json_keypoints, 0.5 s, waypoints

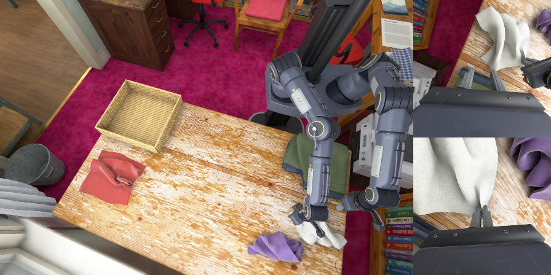R 665 -104 779, -1 0 -100, 58 -82 0, 4. L 632 64 903, 7 1 -100, 13 -99 0, 38. Base. Camera 752 -482 1837, -41 -6 -91, -7 100 -4
{"right": {"points": [665.3, -104.0, 898.9, 657.7, -94.4, 778.9, 671.6, -114.1, 778.9]}, "left": {"points": [623.0, 62.3, 1022.3, 635.7, 35.4, 902.5, 628.2, 92.7, 902.7]}, "base": [0.0, 0.0, 0.000]}

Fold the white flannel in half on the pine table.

{"right": {"points": [652.9, -119.9, 903.2, 648.9, -110.9, 783.2, 656.6, -129.4, 783.2]}, "left": {"points": [632.0, 54.9, 1005.7, 638.2, 24.6, 885.6, 636.0, 87.3, 886.0]}}
